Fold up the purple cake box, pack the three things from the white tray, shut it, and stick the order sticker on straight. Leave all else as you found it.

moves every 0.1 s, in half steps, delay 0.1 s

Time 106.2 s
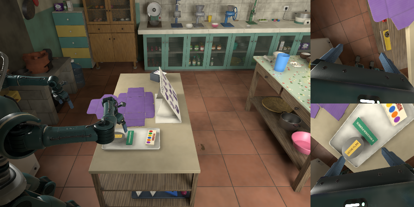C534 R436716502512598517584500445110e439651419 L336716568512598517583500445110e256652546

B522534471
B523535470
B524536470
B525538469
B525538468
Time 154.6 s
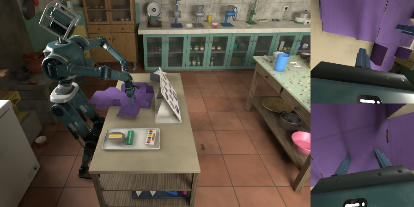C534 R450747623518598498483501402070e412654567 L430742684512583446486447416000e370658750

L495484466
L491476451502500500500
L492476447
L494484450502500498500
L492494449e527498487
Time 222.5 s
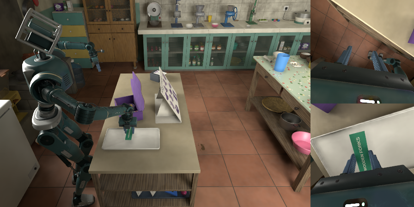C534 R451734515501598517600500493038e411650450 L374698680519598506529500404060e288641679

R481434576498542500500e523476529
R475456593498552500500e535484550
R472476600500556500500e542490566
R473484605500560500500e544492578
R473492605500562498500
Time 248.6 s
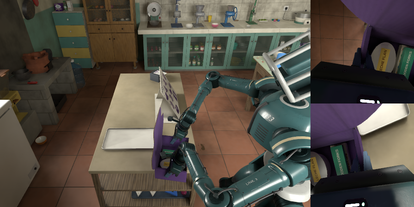C534 R518728481458591507518500598009e583651532 L507729423459591509519499598009e544667345

B492476512
B490472514
B489469515
B489466517
B488465518
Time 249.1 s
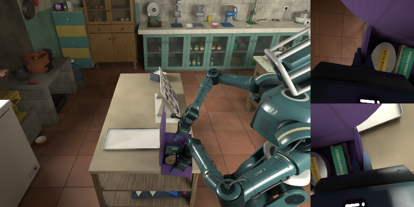C534 R523728488458591505513501599009e586651541 L515729429459591506514499599009e556667353

B488464518
B487463518
B488463518
B488466517
B489468517
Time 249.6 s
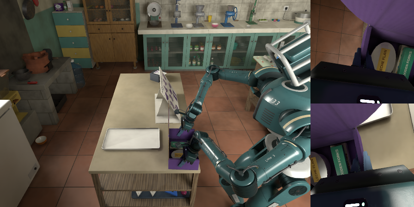C534 R529728497458591502507501600009e588651555 L525729438458591504507499600009e571667365

B490470516
B491473513
B492477511
B494482509
B495487507
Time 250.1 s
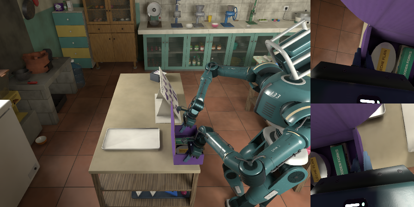C534 R534728506458591500501501600009e589651566 L533729446458591501501499600009e583667376

B497492504
hold
hold
hold
hold
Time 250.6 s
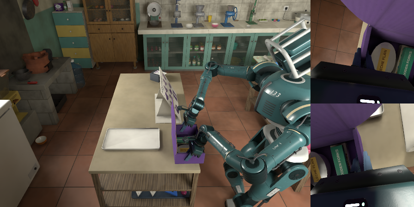C534 R535728507458591500500501600009e590651569 L535729448458591501500499600009e586667378

hold
R489506504502502500500 L486504497498502502500
R478514506502504500500 L472514498
R474524507502504498500 L465524499498504500500
R476530505502504498500 L465530499498504500500
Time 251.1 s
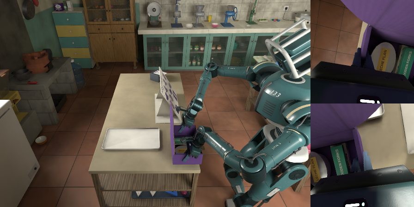C534 R532731507457591500502501600009e589652568 L531731448458591502502499600009e585668379

R481534504502504500500 L472534498
R485534505 L478534498498502502500
R491526504502502500500 L486526497
R497518504 L493518496498500502519
R499508504
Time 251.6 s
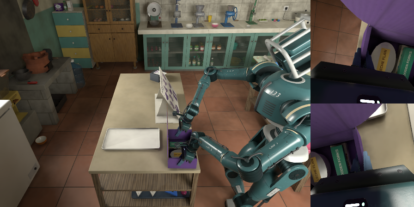C534 R528739508458591501504501600009e588657564 L525740448458591502505499600010e585672384

hold
L500500500500500500500
L502496500500500500506
L515468499
L529438500500500500510e501470474
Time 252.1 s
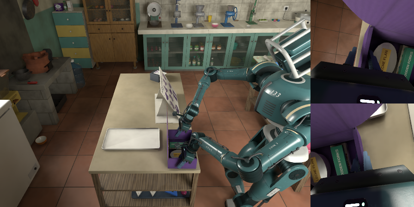C534 R528740508458591501504500600009e588658564 L525740448458591502504500600034e585672384

L533428498e499464473
L529432498503498496500e500468478
L514440493516484483500
L496448489529470467500
L488452487536464460500
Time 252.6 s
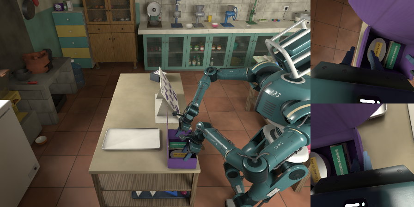C534 R528740508458591501504500600009e588658564 L532721446465593506496492600044e585664377

L486450487537464458500
L486448487537464458500
L486446489536464460500
L486446489536464460500
L484446491536464460500
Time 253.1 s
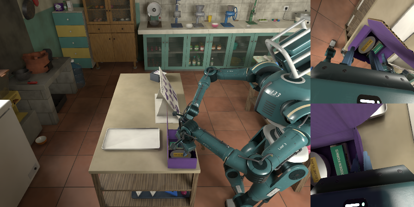C534 R528740508458591502504500600009e588658564 L528707443496594533455469584044e586662375

L482444490536464460500
L482444490536464460500
L482442488536464460500
L482444488536464460500
L480442488536464460500
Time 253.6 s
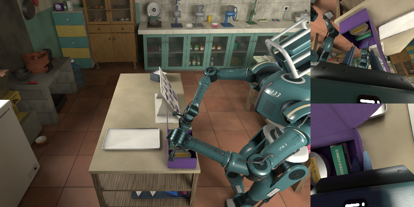C534 R528740508458591502504500600009e588658564 L523691440512575565419470549044e585661376

L478442487536464460500e500498498
L476440487536464462500e504496493
L474440487536464462500
L480454488529472469500
L485468491521480478500
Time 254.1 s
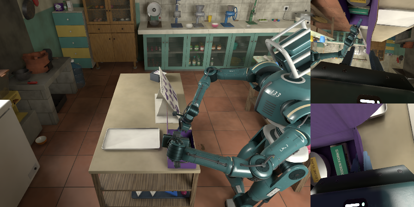C534 R528740508458591502504500600009e588658564 L516675436507544589401493511044e586661375

L493482496511490488500
hold
L500498502
hold
L500500500
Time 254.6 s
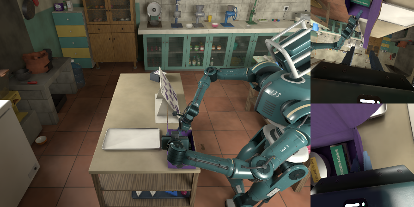C534 R528740508458591502504500600009e588658564 L515672435504538593400500505044e586662375

hold
L497502504504500501503
L487512522523498498500
L477522542540498496500
L473528552548500493500
L475524552548500495497
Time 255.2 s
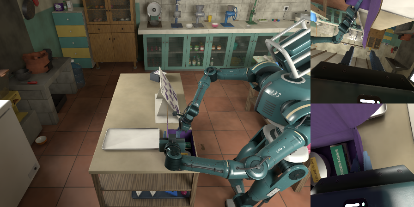C534 R528740508458591502504500600009e588658564 L512675441504518598400501504047e585667380

L486516560529500498500
L497506567511500498460
L502500543500500500460
L501502515498498500465
L500500500
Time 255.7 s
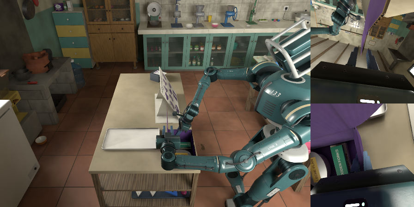C534 R528740508458591502504500600009e588658564 L510678455505500600400503505026e581672394

L500500498500500500500
hold
L500500500501500504500
L510500500501502527500
L523502498502502551500
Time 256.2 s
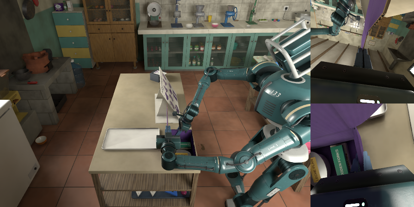C534 R528740508458591502504500600009e588658564 L510678455504500600400499504002e582673393

L527506497504502564500e520522471
L527510497503504568500
L525514499501504567500
L523516498501504567500
L521520498500504569500
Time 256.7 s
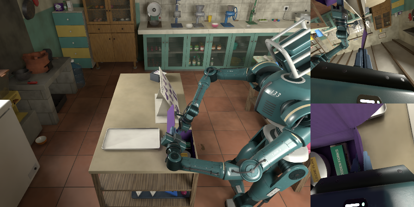C534 R528740508458591502505500600009e588658564 L516680454506501600414449506002e587679387

L519522498500502569500
L516524499499502567500
L513526498499502567500
L508526500499502567500e511512494
L506528499499500567500
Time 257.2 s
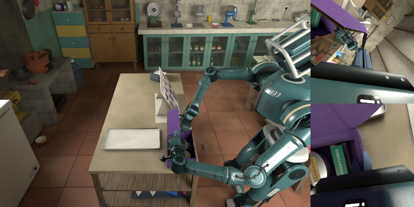C534 R528740508458591502505500600009e588658564 L522686454506504600466406506002e591685386

L504528499499500567500
L500526500499500567500
L496526501499498567500
L492526500501498567500
L488526500503498568500
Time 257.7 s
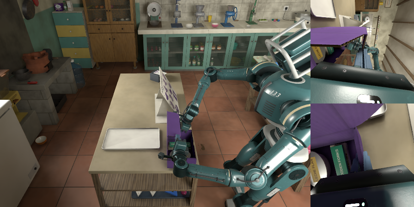C534 R527739508458591502505500600009e588658564 L522694454503506600526404505002e594690387

L484524499503498568500
L482520500501498567500
L480518500501498567500e491494515
L478516500503498568500e486490518
L476514499504496564500e485488522
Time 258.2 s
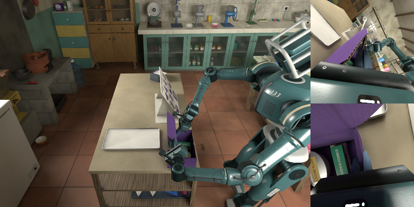C534 R527739508457590501504501600009e588658564 L518700454500504600577437502002e592690392

L484506501502496541500e491494513
R502502502502500498517 L494500501501498515510
R502500502 L498498500500498502507
R506492501502500498525 L500496498499498496511
R519460498e502472513 L511498488498498469500
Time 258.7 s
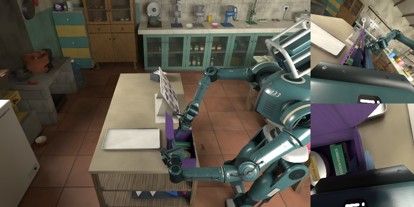C534 R528739508458591502504500600022e588658564 L515701454499503600590456502009e590688396

R531426496500502500517e507454526 L519490475497498442511
R540410496e511450529 L522484451496500430500
R538410502500500500500e516450534 L518478430495500432500
R520418522500496500500e521454539 L509470416485498462500
R498426540500494498500e528460542 L501466414472498496528e503482466
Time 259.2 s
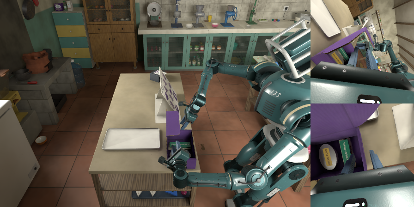C534 R537719509457590502504500600044e590647570 L520697442500508600556418506024e594688386

R486426548500486498500e534462544 L497468434461498513500e502456447
R485432546498478500508e538470544 L495480464454498517500
R482432537498468502500e539470540 L495484476449498520500
R480438529498462502500 L496486489449498520500
R479444522498458500500 L495488495449496520500
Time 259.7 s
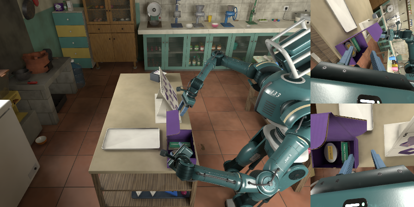C534 R533700520458590492483501599052e600637582 L518690429494546588566435538052e595678372

R481452515498458500500 L494488499449496520500
R480460508498458502500 L494490501447498520500
R476466505498458502500 L493490503447498520500
R465476503500458502500 L491494506449496520500
R455486499500460502500 L489500512453496519500
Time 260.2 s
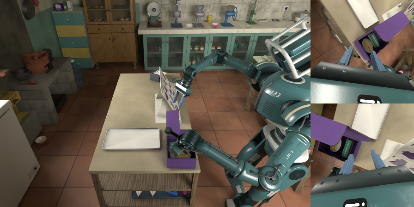C534 R527688524463590475447502585052e604635586 L517687429479580556573475563052e593668369

R456502495500472502500 L487512522463498513500
R462512495500486500500e475506475 L487520526476500507500
R478510496e487500485 L492514519489500504500
R494504499
R500500500500500502500
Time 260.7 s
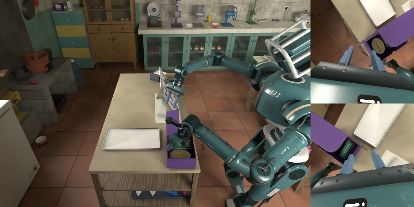C534 R518689523468590469432502574052e598637580 L514690434471589534574498568052e588665374

hold
hold
hold
hold
R485530493 L483530515
R473558484 L467560530
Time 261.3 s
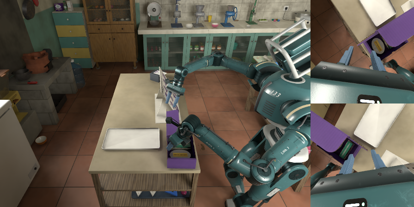C534 R517689523467589468432502574052e598637581 L514690434471589535574498568052e588665374

R469568480500502498500 L467568532
R477556481500502500482 L477556524500502500482
R490530488 L489530512
L497508504
R500500500500500500500
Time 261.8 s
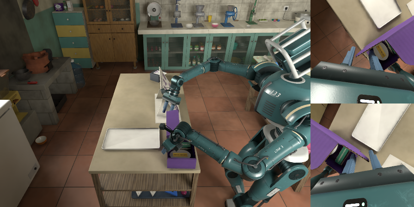C534 R512703518468589469433502574039e593644574 L508704440472589535574497567041e585669381

R502500500500500500488 L502500498500498500488
R508500500500502500500 L508500500
R515500495500506500490 L518500504500494500490
R520500494500514500490e506484509 L521500506500486500490e509500484
R520500492502524500491 L523502507498476500491
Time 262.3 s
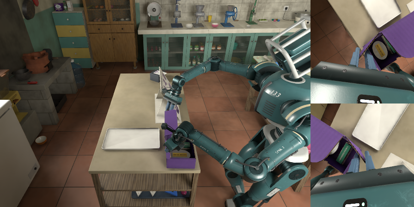C534 R514703518467589469434502575017e594644575 L510703440471589534573498568017e586670380

R520500490502530500493 L522502511498470500493
R518502491502534500500 L521502508498466502500
R516500489502534500500 L520502510498464502500
R515500485504534499500 L518502514498466500500
R512500482504536499500 L515500517498464500500
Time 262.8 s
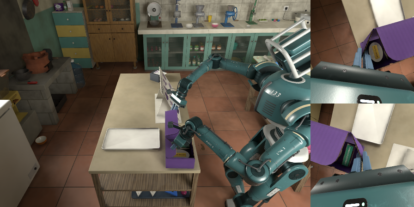C534 R520703514460589480458502591006e594640576 L516703444461589524550498587006e588671378

R510498480502538500500 L513500519498464500500
R509498477502538500495e483484472 L510500522498464500495
R505498476502536500500 L506500522498464500500
R502498480502536500500 L504500519498464500500
R504502482501534504500 L505502517499466504500
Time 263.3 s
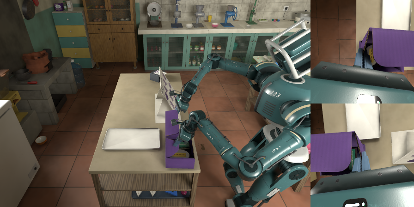C534 R522702508456590496492500600002e590636569 L519703449456590508518500598002e585673385

R518512489501522525500 L520512510502478523500
R538522495503506545500 L538524504502492543500
R547530497505498554500 L547532499502500553500e551544447
R544534496505500554500 L543536498502502553500e554542454
R537540497505500554500 L537542497501502555500
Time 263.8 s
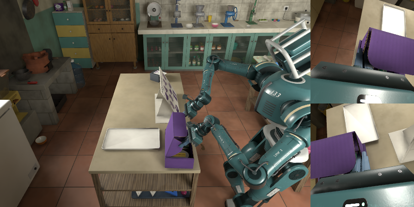C534 R528706506432573503505500600002e590640570 L526707451432574503504500600002e591681381

R533542496505498556500 L533544498501500555500
R529546498505500554500 L529548500501500555500
R523544496504500552516e496580467 L524544501500500551500e547544497
R515528497502498531500 L516528501500502533500
R507510497502500511500
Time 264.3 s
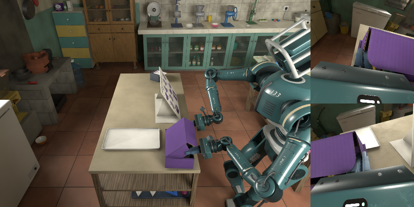C534 R537718506405530505505500600004e590661566 L534719450405531504504499600002e606694376

hold
R506500501
R541490500e515518517
R577478503500500498522e530530535
R564464535500500490500
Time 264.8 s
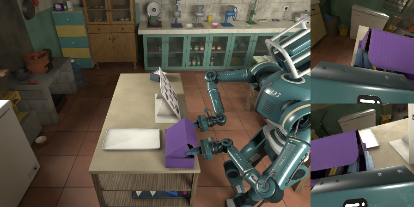C534 R544718505404526505505500600019e591665566 L535720451404527506506500600002e607695376

R530454565500500478500
R502442560499502463500
R487434532498502451520e541430561
R477436504497502444500e524452535
R473446482495500442500e496474499
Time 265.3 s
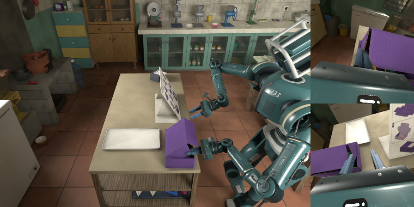C534 R549703517417555505506499600053e602653584 L535720451404527505505500600002e607695376

R467460461496500440500e464478466
R461470439496500438500e438468434
R460486425496500438500
R456496416496500438500
R455518422497500444500
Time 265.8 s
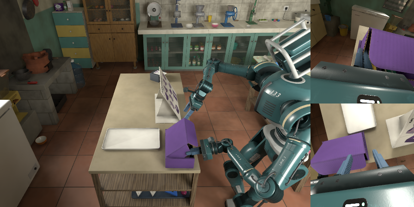C534 R540695504454589503505499600060e592646573 L535720451404527505505500600002e607695376

R452546433497500453500
R464560454498502467500
R484558476500502482500
R497540493500500492500
R500518502 L500500500
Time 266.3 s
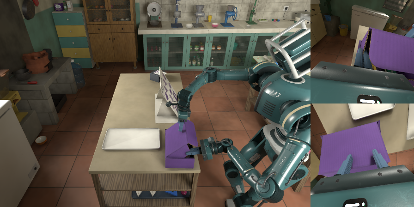C534 R530706488491600501505500600060e581650547 L535720450404527505505500600002e607695376

hold
R504506503
hold
hold
L498498500500498502516
hold
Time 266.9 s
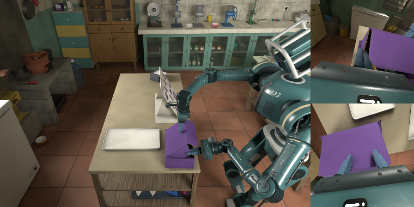C534 R529707488491600500505500600060e581651547 L535720451404526505505500600002e607695376

L500500500500500500500
hold
L510498500
L547488497
L584478496500500498512e526506483
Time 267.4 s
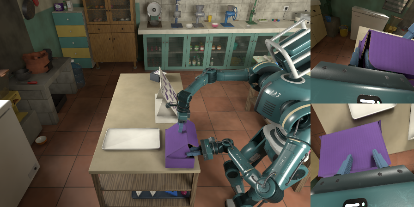C534 R529707489491600500505500600060e581651547 L537719450403526505505500600018e607695376

L594472500499500496500e523506488
L584466511498500491534e512510502
L559456530498500479500e488514530
L533450549498500467500e463514562
L497462565499500463500e446510585
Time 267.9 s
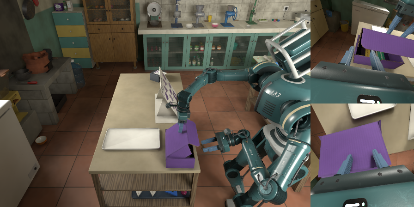C534 R530707489492600501505500600060e581652547 L558709454407537505505500600052e611698375

L472478570498500467500e445502591
L464492558498500477500e459498573
L467504540499500485500e476496546
R497502504 L469524520e493500517
R495504505500502500500 L470538506
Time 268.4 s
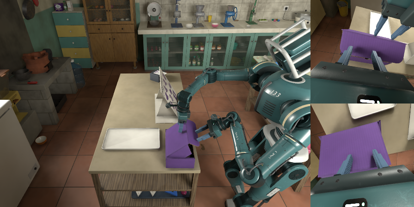C534 R530707489492600501505500600060e581651547 L551706468418557504505500600056e599699395

R497506504 L471544500
R502506500 L476538499
R506506501 L480530500
R506506501 L484524501
R506510499 L490520500
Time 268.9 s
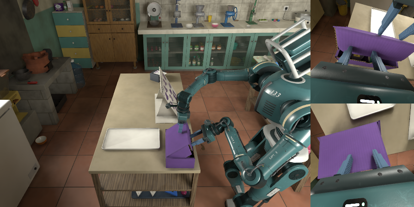C534 R530709490491600501506500600060e581652547 L544716469418557504505500600056e601700394

R510514500 L498520500
R514520501 L504522501
R516526499 L506524499
R516528499e503504507 L506522499
R515528499e503506507 L508520500e505502495
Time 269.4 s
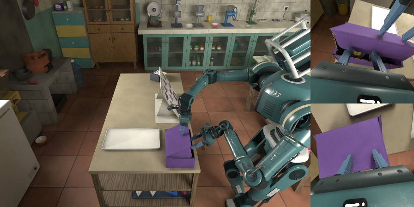C534 R533713489491600501506500600060e581654549 L545722469418557504505500600056e603701394

R512528500 L506514499e503500496
R510526500 L508506500e503500496
R510520500 L516496499
R510518500 L527482495
R512524500 L533468486
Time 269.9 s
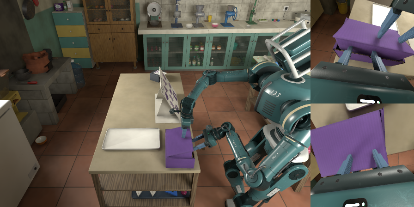C534 R535718489491600501506500600060e582656550 L548724469418557504505500600056e604702393

R514530501 L532454472
R514534501 L526444454
R513534498 L516442440e500476449
R508532500 L507448434e502470441
R506528499 L499458434e508468440
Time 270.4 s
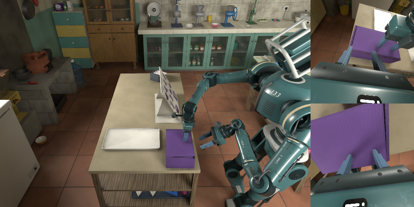C534 R538726489491600500506500600060e583660551 L555710458418557504506500600056e605699385

R506528501 L495470444
R506530501 L495482456
L496492477
L495498493
hold
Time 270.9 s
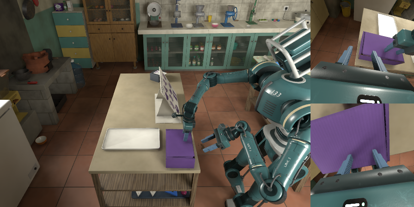C534 R538726489490600500506501600060e583660551 L555704446418557504505500600056e608693372

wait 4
L496502499
L494502499
hold
hold
R506524501 L493502495501500496460
